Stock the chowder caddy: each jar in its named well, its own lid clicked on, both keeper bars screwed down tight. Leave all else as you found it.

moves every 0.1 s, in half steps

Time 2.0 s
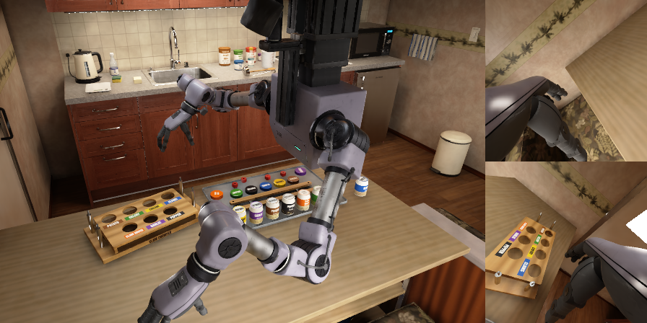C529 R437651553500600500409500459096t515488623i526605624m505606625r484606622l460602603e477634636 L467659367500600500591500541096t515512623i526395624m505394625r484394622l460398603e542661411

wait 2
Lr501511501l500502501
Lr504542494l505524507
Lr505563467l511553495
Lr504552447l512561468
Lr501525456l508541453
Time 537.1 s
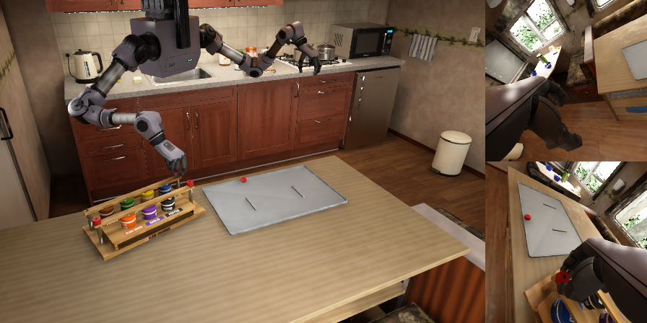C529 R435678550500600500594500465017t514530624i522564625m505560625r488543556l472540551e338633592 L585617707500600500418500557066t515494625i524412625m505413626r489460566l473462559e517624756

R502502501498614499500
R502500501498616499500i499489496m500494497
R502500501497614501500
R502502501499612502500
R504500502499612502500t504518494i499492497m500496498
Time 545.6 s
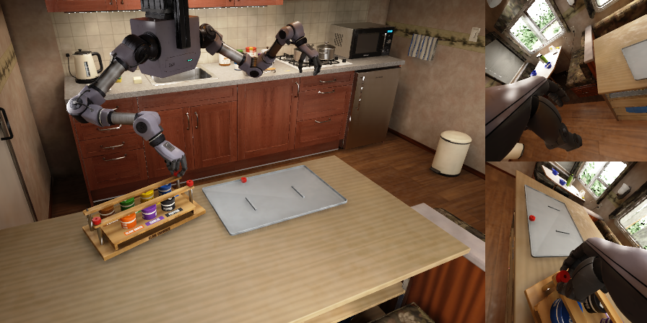C529 R435679550500600500592500461017t515531624i522564625m505561625r488542556l472539551e337628588 L585617707500600500418500557066t515494625i524412625m505413626r489460566l473462559e517624756

R502500501498614499500t503523491m500491496r500501499l500501499
R503500499497612501500
R503500499497612501500
R503500499499612502500t504525491i499486495
R502500501499616502500t504527490i499486495m500491496
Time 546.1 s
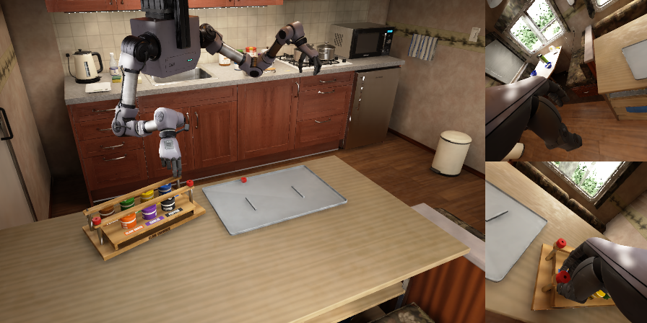C529 R435679550500600500518500402017t514529624i522563625m505560624r488543556l472540550e366659619 L585617707501600500418500557066t515494625i524412625m505413626r489460566l473462559e517624756

R503500499499612502500t503521493i499489496m500493497
R503500499499594502500t501507498i500497499m500498499
R503500499499576502500t501500500i500501500m500501500
R503500499499548502500t501500500
R502500501499516502500t501500500i500501500m500501500
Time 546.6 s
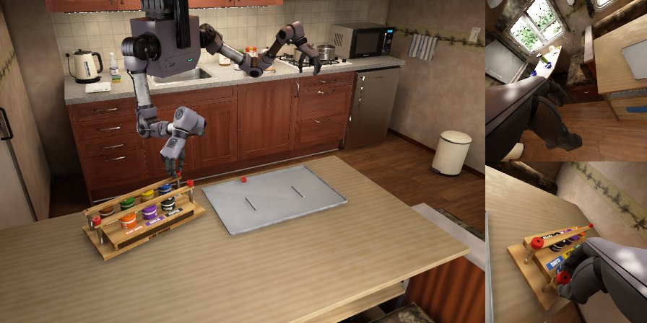C529 R435679550500600499455499411021t513527624i522564625m505562624r488543556l472540550e392662625 L585617707500600500418500557066t515494625i524412625m505413626r489460566l473462559e517624756

R500500500499480502500t501500500i500501500m500501500
R500500500499448502500t501498500i500504500m500503500
R500500500500420500500t502495500i501506500m500507500r500499503l500499503
R500500500500400500500r500498506l501498505
R498500499500390500500t501498500i500503500m500504501r500498507l501498507
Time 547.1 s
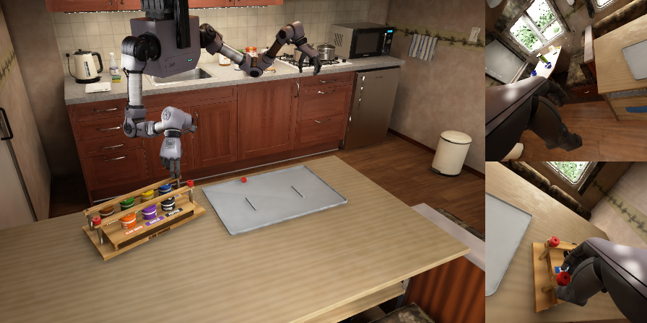C529 R435679550499600498515499401032t515523624i523570625m505569625r488541560l473538554e377662624 L585617707500600500418500557066t515494625i524412625m505413626r489460566l473462559e517624756

R500498500500388500500r500498506
R500498500501388498500t500501500r500499505l500500504
R499500502503386499500l500500502
R499500502503388499500m500501500
R501498503503390499500l500500501
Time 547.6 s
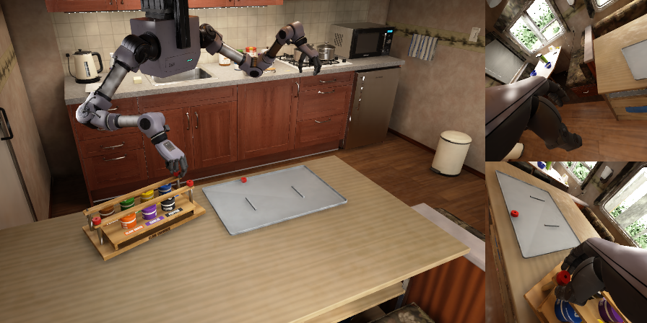C529 R435679550499600498591500458032t515523624i523570625m505570625r489540566l473538559e340638597 L585617707500600500418500557066t515494625i524412625m505413626r489460566l473462559e517624756

R500498500504394497500
R499500497503396499500
R500500496503396499500
R501498498503390499500
R503496499503388499500
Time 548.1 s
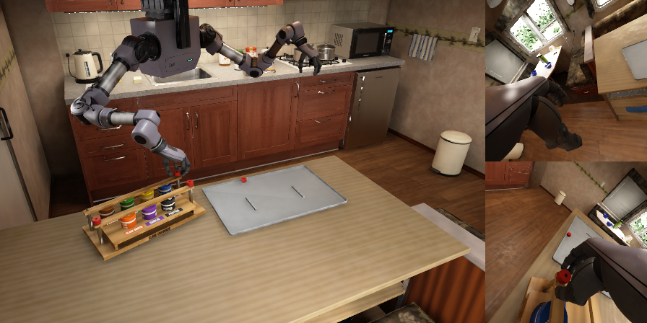C529 R435679550501600499588500548032t515523624i523570625m505570625r489540566l473538560e345626580 L585617707500600500418500557066t515494625i524412625m505413626r489460566l473462559e517624756

R502496501503386499500t500501500i500499500m500499500
R503498504503400499500t500504500i500496500m500495500
R502498501502420501500t500508500i499493500
R500500500501448503500t500504500i500495500m500495500
R500498500501476503500t500504500i500495500m500495500
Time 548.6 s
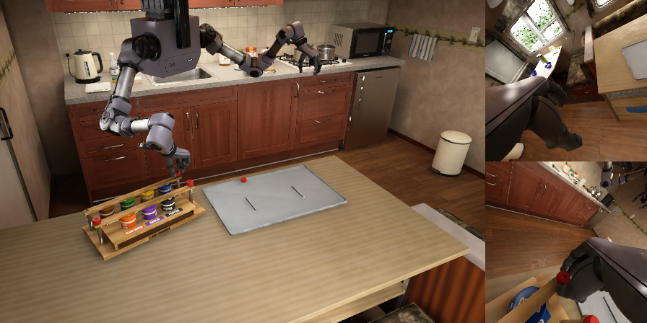C529 R436679550502600500537499593022t515528625i522565625m505565625r489540566l473538560e371639580 L585617707501600500418500557066t515494625i524412625m505413626r489460566l473462559e517624756

R498500499501514503500t500499500i500500499m500495500
R500500500500546500500t501509497i500495498m500496498l500500499
R498500499500576500500t502521493i499490497m500493496r500500497l500500497
R498500499500598500500t503531487i499485495m500488493
R498500499500610500500t504529488i499485495m500487494r500500497
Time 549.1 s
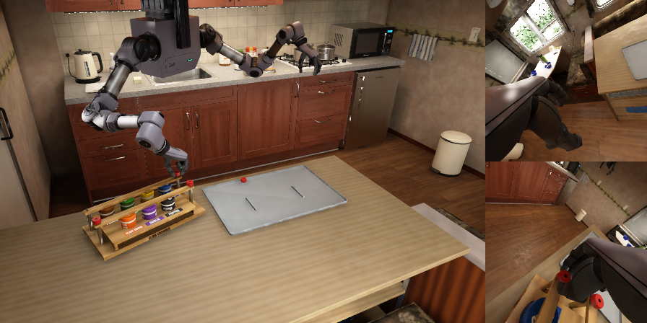C529 R435679550500600500581500558017t514531623i522564625m505562625r489540563l473538557e354632580 L585617707500600500418500557066t515494625i524412625m505413626r489460566l473462559e517624756

R500500500500612500500t504528489i499484495r500500497l500500498
R500500500498608499500l500500498
R501500503499604497500r500500497l500500498
R501500503499604497500r500501497l500500498
R502500501499606497500
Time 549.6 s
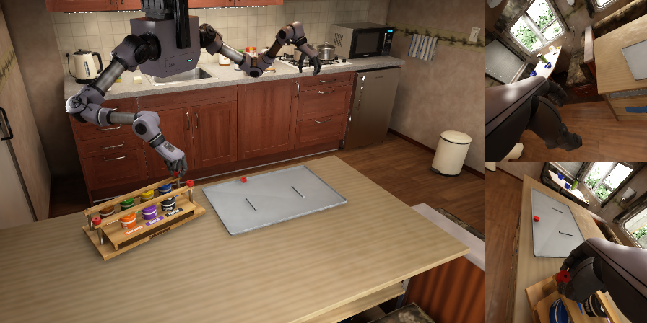C529 R435679550500600500595500468017t514531624i522564625m505562624r488541559l473538554e337626587 L585617707500600500418500557066t515494625i524412625m505413626r489460566l473462559e517624756

R502500501498610499500r500501497l500501498
R503498499498614499500
R503498499497612501500
R503500499497612501500t505527489m500490495r500501499l500501498
R503500499499616502500
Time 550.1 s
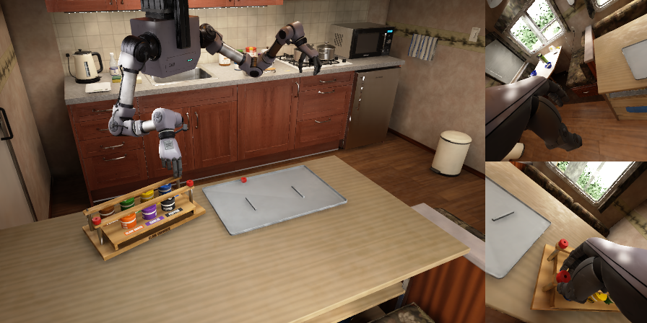C529 R435679550501600499526499403017t514530624i522563625m505561624r488542556l472539552e363658618 L585617707501600500418500557066t515494625i524412625m505413626r489460566l473462559e517624756

R503498499501612503500t505525491i499487496m500491496r500501499
R503498499501604503500t502513496i499494498m500496498l500500501
R503498499498582504500t499500500i500501500m500500501r500499500
R504498497498558504500m500501500r500499501
R503500499499530502500t500500499i500501500
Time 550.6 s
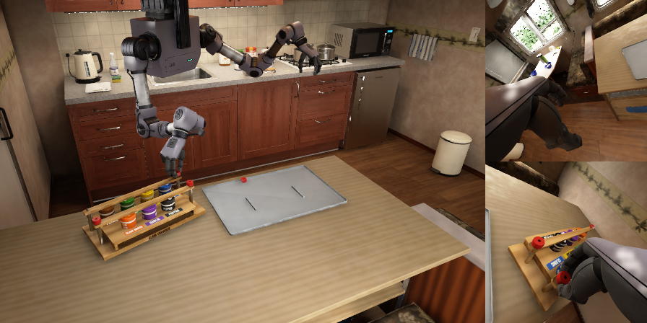C529 R435679550499600499456499410022t513527624i522564625m505563625r488542556l472539552e392663625 L585617707501600500418500557066t515494625i524412625m505413626r489460566l473462559e517624756

R501500498500496500500t501501499i500501500m500501499
R500500500500462500500t502500500i500502500m500501500
R500500500500430500500t502496500i500505500m500506500r500500501l500499501
R500500500500406500500r500499505l500499504
R498500499500392500500t501497500r500499505l500499505
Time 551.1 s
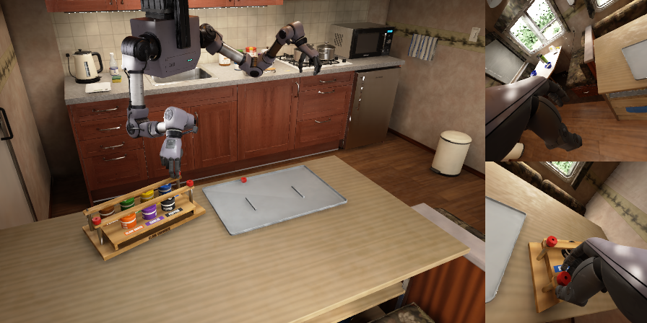C529 R436679550499600499506499400030t515524624i522569625m505568625r488541559l473538555e380663625 L585617707500600500418500557066t515494625i524412625m505413626r489460566l473462559e517624756

R498498499500386500500r500499506l500499505
R500498500500386500500r500499505
R499500502501388498500t500501500m500501500l500500502
R499500502503388499500
R499500502503386499500r500500501l500500501
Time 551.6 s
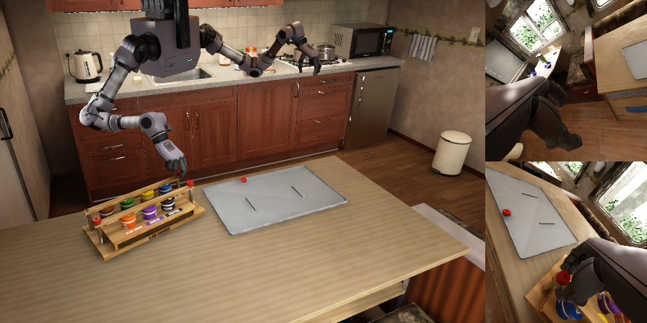C529 R435679550499600498587500451031t515524624i523570625m505570625r489540565l473538559e342641600 L585617707500600500418500557066t515494625i524412625m505413626r489460566l473462559e517624756

R502498501503392499500
R498500499503398499500
R499500497503396499500
R500498496503394499500
R503496499503390499500
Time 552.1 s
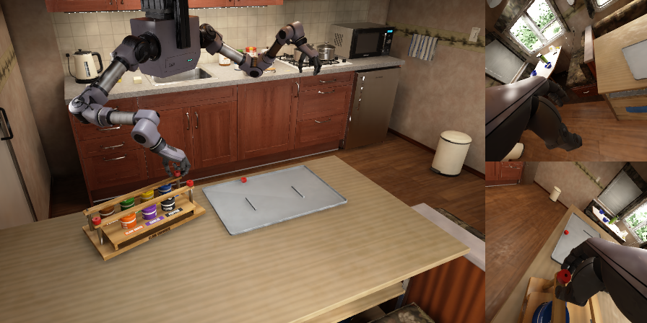C529 R435679550501600498591500542031t515524624i523570625m505570625r489540566l473538559e343625581 L585617707500600500418500557066t515494625i524412625m505413626r489460566l473462559e517624756

R502496501503388499500
R503498504504394500500t500502500i500498500m500498500
R502498501504412502500t500505500i499494500m500494500
R502500501502436501500t500508500i499491500m500491500
R500500500501464503500t500502500i500499500m500499500
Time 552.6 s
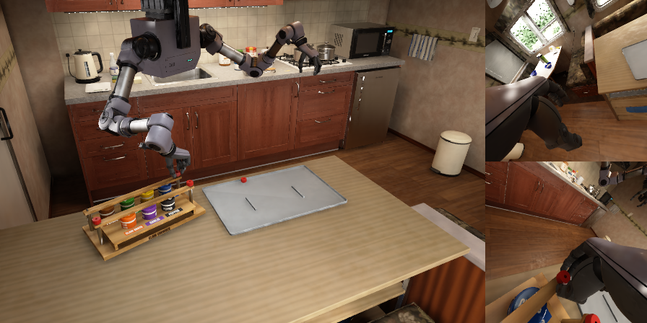C529 R436679550502600500541499591023t515528624i522565625m505565625r489540566l473538559e370638580 L585617707501600500418500557066t515494625i524412625m505413626r489460566l473462559e517624756

R500500500501486503500t501511497i500496498m500497498r500501499l500500499
Rt502522492i499491496m500494496r500500497l500500497
Rt503528489i499486495m500489495
Rr500500497
R499498502t504526490i499485496m500489496r500500497l500500498
R499498502500512500500t504526490l500500498
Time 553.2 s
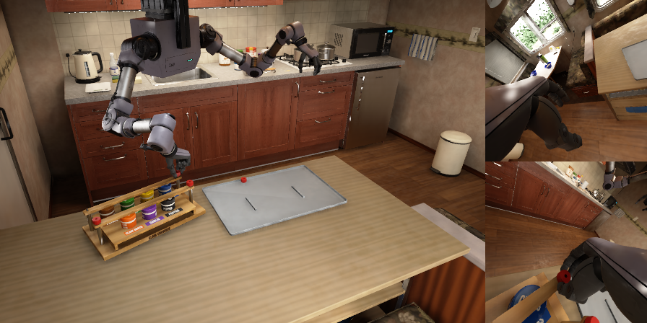C529 R435679550501600501535499594018t514531623i522565624m505563623r489540562l473538556e373639580 L585617707500600500418500557066t515494625i524412625m505413626r489460566l473462559e517624756

R499498502500538500500r500500497l500500498
R499500502500566500500t504525491i499487496m500491497r500501497l500501498
R500500500500590500500t504526490m500491496l500501498
R498500499498606499500t505527489i499486495m500490496r500501498l500501498
R498502499498612499500r500501498l500501498
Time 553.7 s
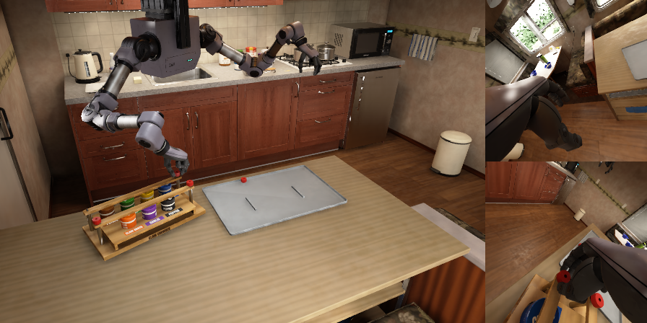C529 R435679550500600500583500556017t514531623i522564625m505562624r488541558l473539553e351630580 L585617707500600500418500557066t515494625i524412625m505413626r489460566l473462559e517624756

R500502500498610499500i499485495
R501500503499610497500
R501500503499606497500r500501499l500501499
R504500502499608497500
R504500502499612497500
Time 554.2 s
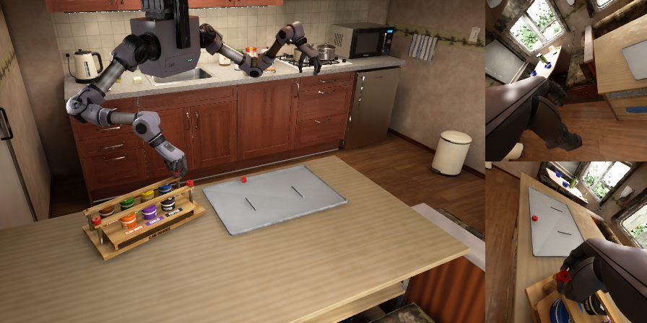C529 R435679550500600499594500465017t515531623i522564625m505562624r488542556l472540551e337630590 L585617707500600500418500557066t515494625i524412625m505413626r489460566l473462559e517624756

R503500499498614499500
R503500499498612499500
R503500499497612501500
R503500499499612502500
R503500499499614502500
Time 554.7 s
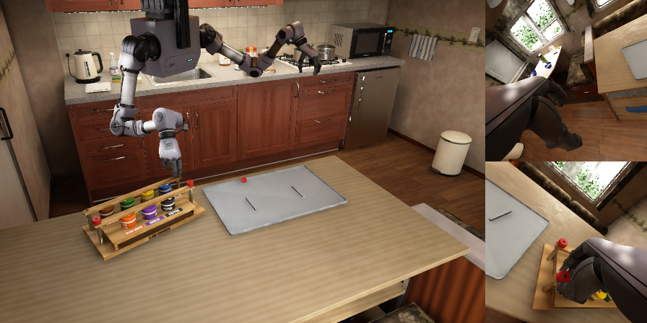C529 R435679550500600499522499403017t515530623i522563625m505561624r488543556l472540551e369660621 L585617707501600500418500557066t515494625i524412625m505413626r489460566l473462559e517624756

R504500497499608502500t502518495i499492498m500495498
R504500497498590504500t500503500i500499500m500499500
R504500497499566502500t501500500i500501500m500501500
R501500498499538502500t501500500
R500500500499508502500t502501499i500502500m500501500
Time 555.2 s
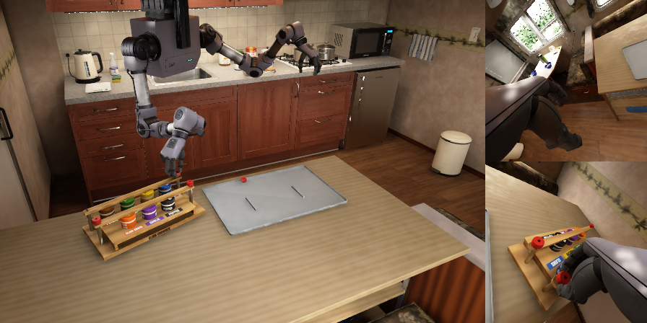C529 R435679550500600499457499410021t514527624i522564625m505562624r488543556l472540551e392662625 L585617707501600500418500557066t515494625i524412625m505413626r489460566l473462559e517624756

R500500500499470502500t502501499i500502500m500501500
R501500498500438500500t502498499i500504500m500504500
R499500497500412500500t501497500m500504500
R498500499500398500500m500503500
R497500501500390500500t500499500
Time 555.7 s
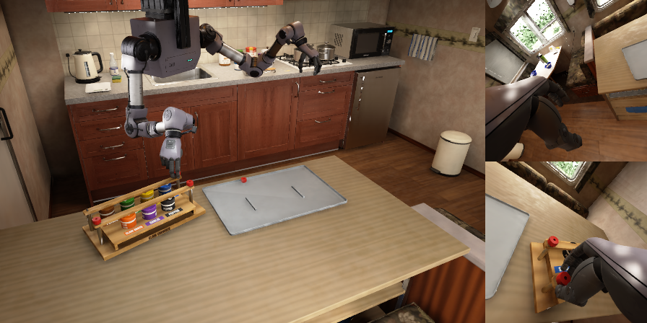C529 R435679550499600499510499401028t516525624i522568625m505567624r488543556l472540551e375662623 L585617707500600500418500557066t515494625i524412625m505413626r489460566l473462559e517624756

R500498500501388498500m500501500r500499504l500499503
R500498500501388498500i500501500m500502501r500498506l500499504
R499498502503388499500t499500501r500498508l500499504
R499500502503386499500m500502501l500499505
R500500500504390497500r500499504
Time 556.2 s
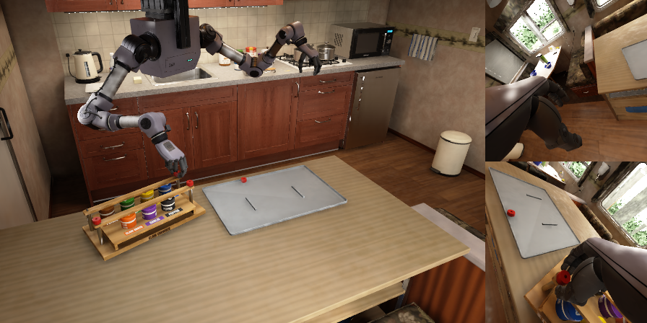C529 R435679550499600498584500446030t515524624i522569625m505569625r489540562l473539555e339636595 L585617707500600500418500557066t515494625i524412625m505413626r489460566l473462559e517624756

R500500500504396497500l500499504
R499498497503398499500r500500502
R502498496501394498500
R501498498503392499500
R502498501503386499500
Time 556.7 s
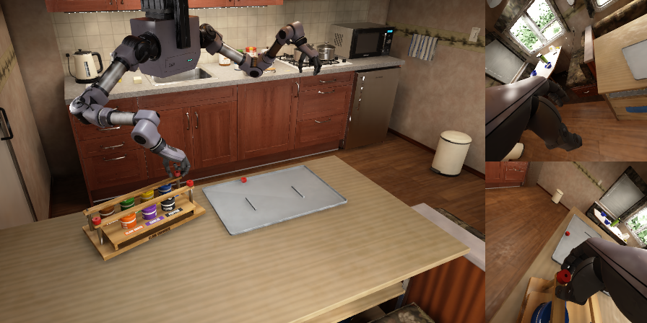C529 R435680550501600499589500545030t515524625i522569625m505569625r489540566l473538559e346627580 L585617707500600500418500557066t515494625i524412625m505413626r489460566l473462559e517624756

R502496501503390499500t500503500i500499500m500498500
R504498502502406501500t500506500i500495500m500495500
R502498501501428503500i499492500
R499498502501458503500t500505500i500496500m500495500
R500498500501486503500t500500499i500501500m500495500
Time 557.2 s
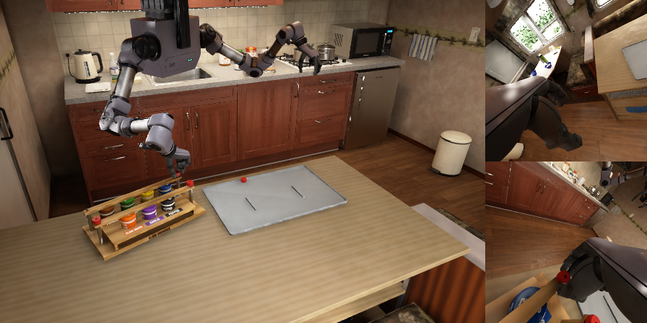C529 R436679550502600500539499592022t515528625i522565625m505565625r489540566l473538559e371639580 L585617707501600500418500557066t515494625i524412625m505413626r489460566l473462559e517624756

R500500500501522503500t500502499i500499500m500499500
R500500500500554500500t502514496i499492498m500496498r500500499l500500499
R496502500500584500500t503525492i499487496m500492495r500500497l500500497
R497502501500604500500t504532487i499484494m500487493
R497502501500612500500t505530488i499484494m500487494r500500497
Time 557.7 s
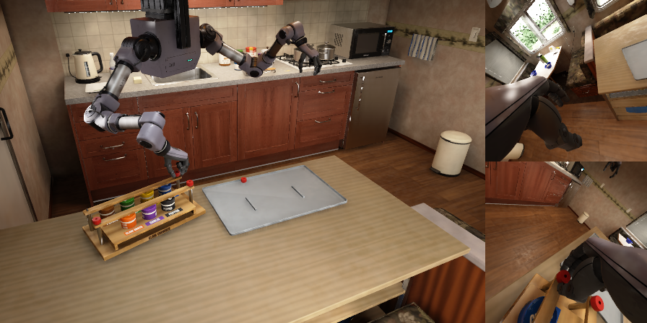C529 R435679550501600500572500569018t514531624i522564625m505562624r489540564l473538558e353631580 L585617707500600500418500557066t515494625i524412625m505413626r489460566l473462559e517624756

R497500501500612500500i499483495r500500497l500500498
R499500502501610498500l500500498
R501500503499608497500i499482494r500500497l500500498
R503500504499608497500t505528489r500501497l500500498
R503500504499612497500
